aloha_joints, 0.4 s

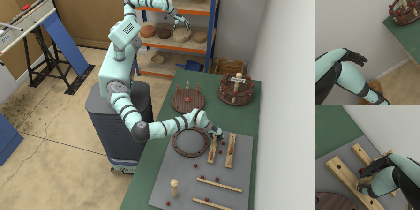R joints 81 80 -75 95 84 -63 69, 605 -357 934, 0 0 -100, 99 -13 0, 11, tips 13 28 104, 20 51 105, 6 53 105. L joints 62 127 -30 123 131 -74 52, 401 369 1147, 0 0 -100, -100 0 0, 81, tips 13 10 103, 18 -89 104, 3 -90 105. Torso joints 206. Base. Camera 452 -1070 2014, -12 65 -75, 99 10 -8
[1.079, 2.212, -0.518, 2.145, 2.292, -1.295, 0.908, 1.00, 0.013, 0.010, 0.103, 0.018, -0.089, 0.104, 0.003, -0.090, 0.105, 1.407, 1.398, -1.301, 1.661, 1.460, -1.097, 1.208, 0.14, 0.013, 0.028, 0.104, 0.020, 0.051, 0.105, 0.006, 0.053, 0.105, 0.206, 0.000, 0.000, 0.000]

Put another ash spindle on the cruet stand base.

[1.079, 2.212, -0.518, 2.145, 2.292, -1.295, 0.908, 1.00, 0.013, 0.010, 0.103, 0.018, -0.089, 0.104, 0.003, -0.090, 0.105, 1.445, 1.415, -1.285, 1.662, 1.521, -1.147, 1.190, 0.00, 0.014, 0.037, 0.101, 0.019, 0.045, 0.103, 0.006, 0.048, 0.103, 0.206, 0.000, 0.000, 0.000]
